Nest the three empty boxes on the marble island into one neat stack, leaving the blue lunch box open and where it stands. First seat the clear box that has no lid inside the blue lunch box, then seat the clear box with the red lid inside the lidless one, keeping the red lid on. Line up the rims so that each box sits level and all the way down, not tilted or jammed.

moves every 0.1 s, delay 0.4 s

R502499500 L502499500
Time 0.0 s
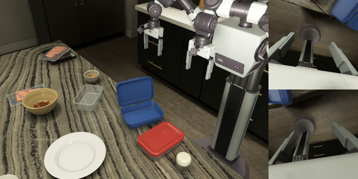C534 R526651566500600500439500579104e551570623 L571642490500600500439500579104e628569467

hold
R501498501
R499497503499501501500 L502500500
R496495506498502501500
R494493508496503501500
R492491511495504501500e505502515
R491490513494505501500e508502518
R490490516494505502500e508503520
R489490518493505502500e508507523
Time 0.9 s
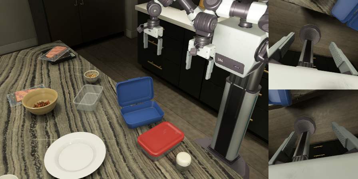C534 R525651567499600499440501580104e551570624 L571642490500600500439500579104e628569467

R488489520492506502500e508510526
R487490522490506501500e509513529
R487490523490506501500e509515530
R487492524489506501500e509518531
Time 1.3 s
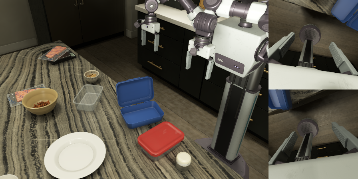C534 R521648572498600492444506583104e554571632 L571642490500600500439500579104e628570467

R487494524488506501500e509522531
R488498523487505500500e508527532
R488500522486505500500e506531531
R489503519485504500500e504534529
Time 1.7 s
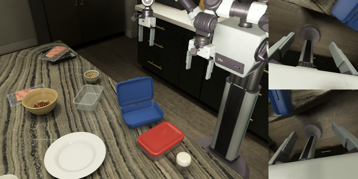C534 R516644580495598480451515586104e558576643 L571642490500600500439500579104e628569467

R489506516485503499500e502537526
R490510512484501499500e499541522
R490512506484499499500
R490513499484498499500
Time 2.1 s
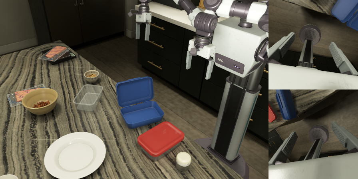C534 R511643590493593463457530585104e562586656 L571642490500600500439500579104e628570467

R491514492485496499500
R491515485485495500500e484542500
R492513478486493501500e481542496
R492511471486491501500e475540488
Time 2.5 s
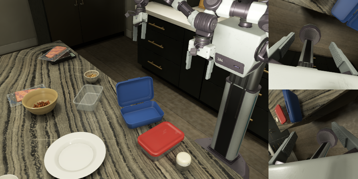C534 R506646595493583444458548577104e563602666 L571642490500600500439500579104e628570467

R494508464488490502500e471535482
R495506458489488503500e471532476
R495502453490486506500e469525471
R492502448491482513500e466519464
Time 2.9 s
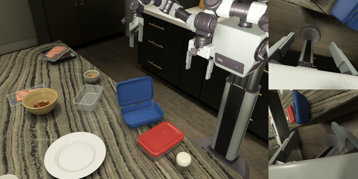C534 R502652590497570429454562563104e557618667 L571642490500600500439500579104e628570467

R487504444493478523500e465510459
R483508444496476532500e466504457
R480509448498476537500e472498457
R480509454499476539500e475494461
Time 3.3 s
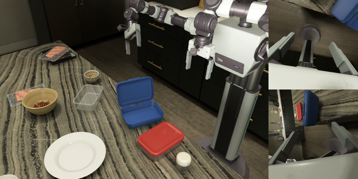C534 R498655575507558419443569545104e547630659 L571642490500600500439500579104e628570467

R481508457500476540500e480491463
R481506461502476540500e482487464
R481504463504476540500e484484462
R480501467506476540500e487479463
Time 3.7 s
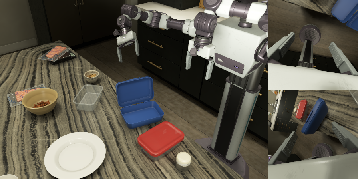C534 R491657555511557419412544519104e534632644 L571642490500600500439500579104e628570467

R478499472507478538500e490478465
R475498481509480537500e493477469
R471498491510482535500e496476474
R467498503512483533500e498475477
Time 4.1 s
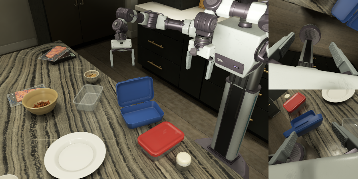C534 R483660539506564423401494487104e527628630 L571642490500600500439500579104e628570467

R463498514514486530500e500477481
R461496521514489527500e501478484
R462493526514490525500e503479489
R464490528514491523500e503480490
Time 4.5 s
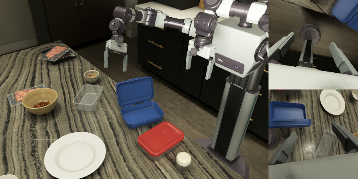C534 R473660531494573432422453458104e524619619 L571642490500600500439500579104e628569467

R467487529515492521500e504483491
R470486529514493519500e504484492
R474485528513494517500e504485493
R477485527512495515500
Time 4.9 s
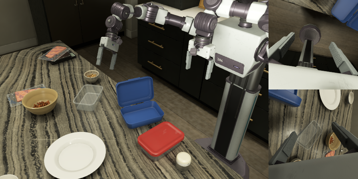C534 R458659538477579443451440436104e524610614 L571642490500600500439500579104e628570467

R480484524511496513500
R484485521510497511500
R488487518508497509500
R492490514506498507500
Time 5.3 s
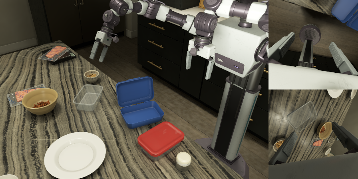C534 R446654549462581455474444421104e526603612 L571642490500600500439500579104e628570467

R495492510505499505500
R498495505
hold
hold
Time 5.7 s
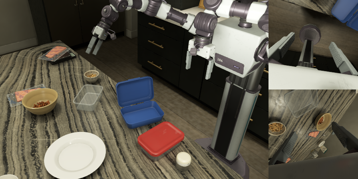C534 R439648557453580464486452413104e527599612 L571642490500600500439500579104e628570467

hold
hold
hold
R504498500
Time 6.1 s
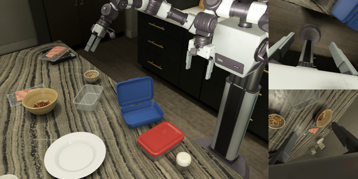C534 R437646560450580467489456411104e528598611 L571642490500600500439500579104e628570467

R505498500
hold
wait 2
R502509501500500499488 L503497490e504496501
R503522501501500497465 L505494479e511491502
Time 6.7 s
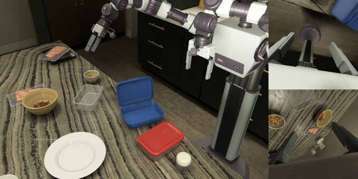C534 R438646560450580467488456411104e528598612 L571642490500600500439500579104e628570467

R504538502501500496500 L508490465e519485504
R505547501501500495460 L509488457e520483507
R506554502501500494460 L510486450e519483509
R506555501501500494460 L510485449e513487510
R506557502501500494460 L510486450e506493507
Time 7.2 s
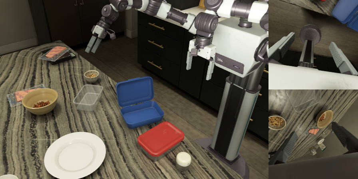C534 R438650560451581467488456411104e527599612 L572641487500600500439500579104e630568467

R505555501501500494460 L509487454e500498505
R504553501502500494460 L507490464
R503549499502500494460 L506492473
R502540498501500495464 L504495485
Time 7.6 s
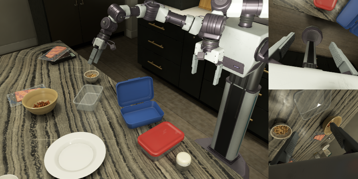C534 R439669560457585468484459410090e525608613 L574637469500600500439500579104e638562469

R501528498
R501514499500500499500
L503500501
hold
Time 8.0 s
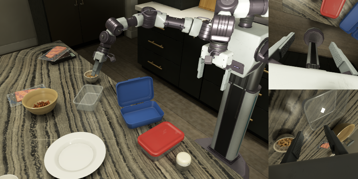C534 R440690561464588470481462410055e522617609 L576633455500600501439500579104e639561470

hold
hold
hold
hold
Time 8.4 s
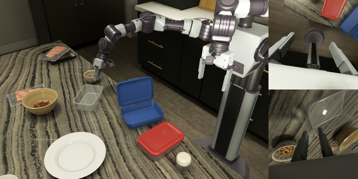C534 R440698560467590470480462410028e521622606 L576632453500600500439500579104e639561471

R501498500 L503500500
hold
hold
hold
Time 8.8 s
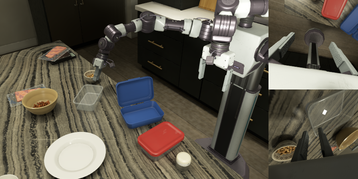C534 R440698560467590470480462409028e521622605 L576632453500600500439500579104e639561471

hold
R501506497
R499514495500500500497
R498519492
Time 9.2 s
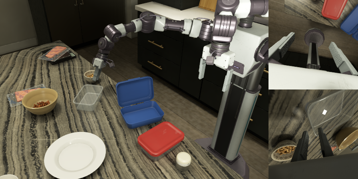C534 R439698560467590470480462409028e521622605 L577632453500600500439500579104e639561470

R497518493500500500496 L502500500
R497515493
R498513495
R500508497
hold
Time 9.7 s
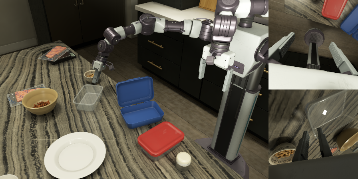C534 R438703558467590470480463409025e520625602 L577632453500600500439500579104e639561470

hold
R503498501500500500478
hold
hold
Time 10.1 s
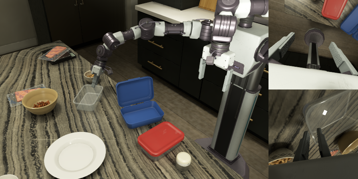C534 R437708556467590470480462409022e520629596 L577632453500600500439500579104e639561470

hold
hold
hold
R503497500
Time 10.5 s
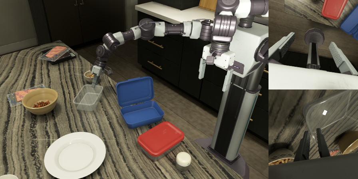C534 R436708556467590470480462410016e520629596 L577632453500600500439500579104e639561470

R502491500
R502483500
R502479500
R503479500
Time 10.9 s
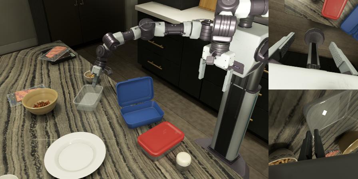C534 R436708556467590470480462409007e520629596 L577632453500600500439500579104e639561470

R503486500
hold
R503498500
hold
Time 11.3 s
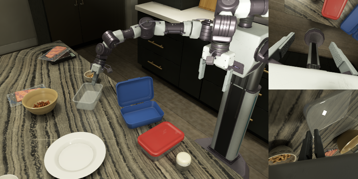C534 R436704556467590470480463409007e520627596 L576632453500600500439500579104e639561470

hold
hold
hold
hold
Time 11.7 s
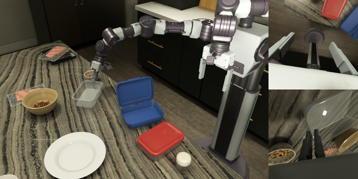C534 R436701556467590470480463409007e520625596 L577632453500600500439500579104e639561470

R504498500
hold
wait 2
R504487500499502500500
R505475500499503500500
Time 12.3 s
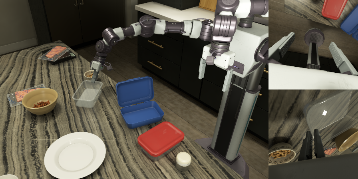C534 R436701556467590470480463409007e520625596 L577632453500600500439500579104e639561470

R507460499500506501500
R511451498500508501500e504470503
R516444496500511500500e507464505
R522441494500512500500e508464504
